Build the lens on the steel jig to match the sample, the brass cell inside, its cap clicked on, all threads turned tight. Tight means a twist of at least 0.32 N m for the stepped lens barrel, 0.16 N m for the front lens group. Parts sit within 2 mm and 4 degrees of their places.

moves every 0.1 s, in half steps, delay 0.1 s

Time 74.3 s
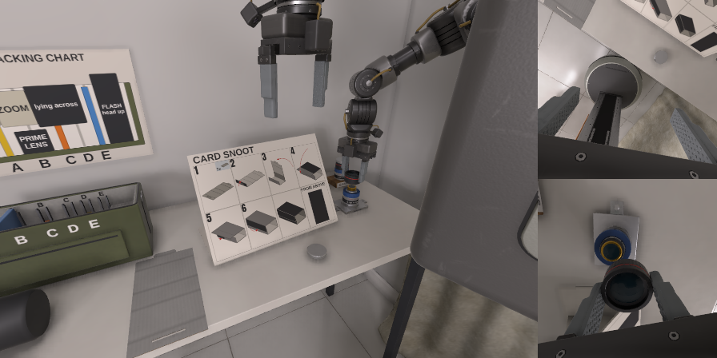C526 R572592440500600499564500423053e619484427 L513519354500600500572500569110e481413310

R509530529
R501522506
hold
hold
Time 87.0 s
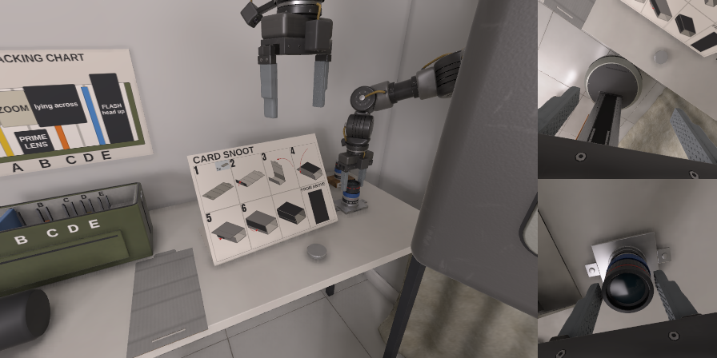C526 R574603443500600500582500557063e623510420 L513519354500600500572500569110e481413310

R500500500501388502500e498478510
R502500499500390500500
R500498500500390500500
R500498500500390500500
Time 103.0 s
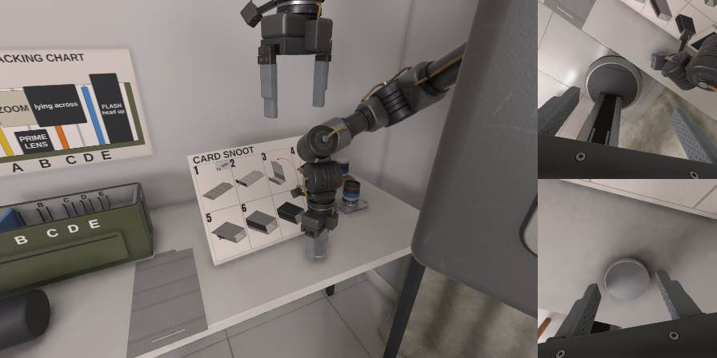C526 R533619382501600500561500579068e581526409 L513519354500600500572500569110e481413310

R500506500501500502500
hold
hold
R500500500500500500460
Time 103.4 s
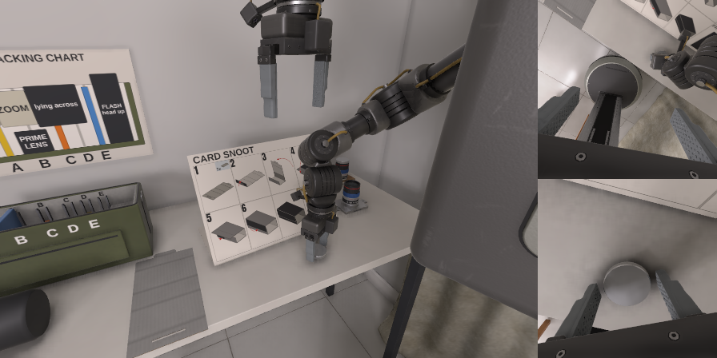C526 R533620382500600500561500579068e582526409 L513519354500600500572500569110e481413310

R500500500500500500460
R500500500500500500460
R500500500500500500460
R500500500500500500490
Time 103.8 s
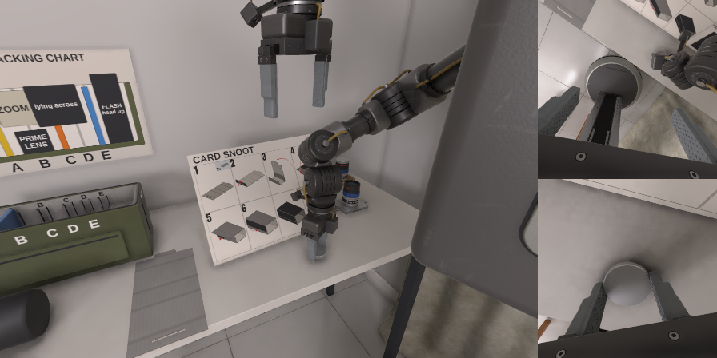C526 R533620382500600500561500579052e582526409 L513519354500600500572500569110e481413310

R500500500500500500490
R500500500500500500490
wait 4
R502484499
R506464504e501476515
R519440517e516458532
R541430534e531436545
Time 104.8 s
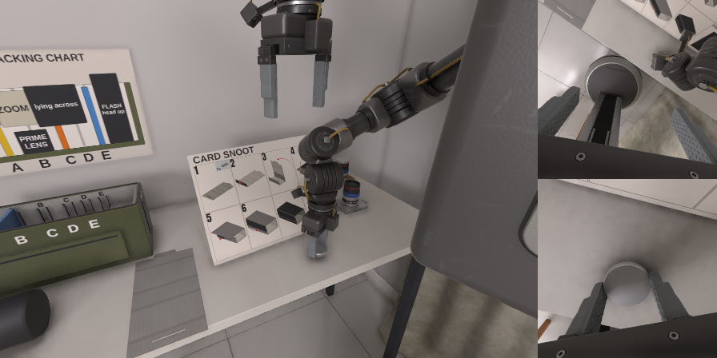C526 R533615383499600500561500579052e583522412 L513519354500600500572500569110e481413310

R565438551e560434551
R578454565e583444542
R585466575e599454535
R583468580
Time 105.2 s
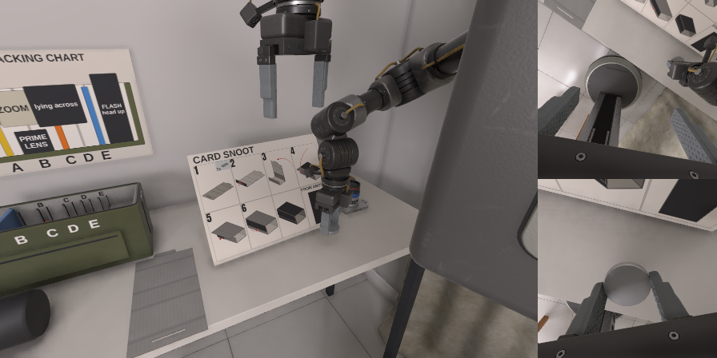C526 R546604393500600500561500579052e598510421 L513519354500600500572500569110e481413310

R575470582
R567468588
R559468594
R551468597
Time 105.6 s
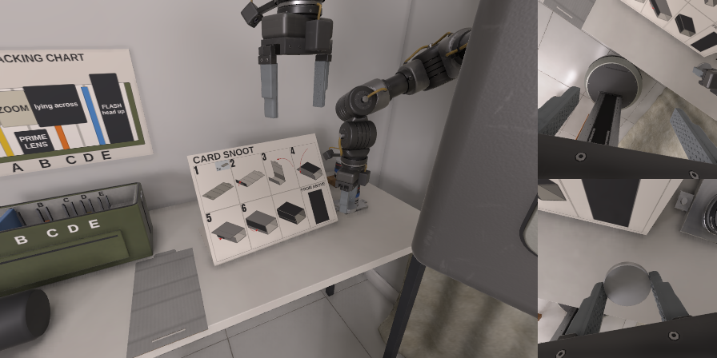C526 R561598411500600500561500579052e617502424 L513519354500600500572500569110e481413310

R542470602
R537470609e533462504
R532474607e516466506
R526480596
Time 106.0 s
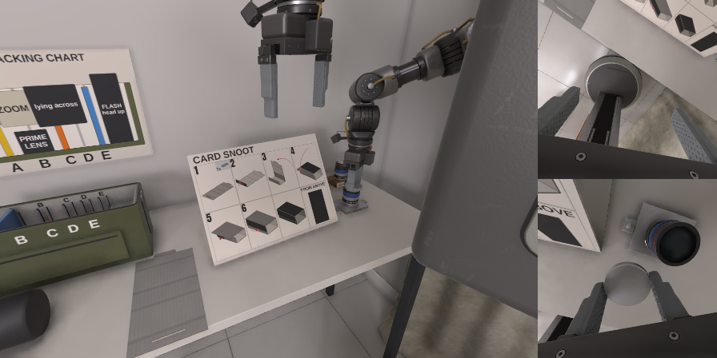C526 R570592432499600500561501579052e624494424 L513519354500600500572500569110e481413310

R519502566
R509520533
R504522509
hold
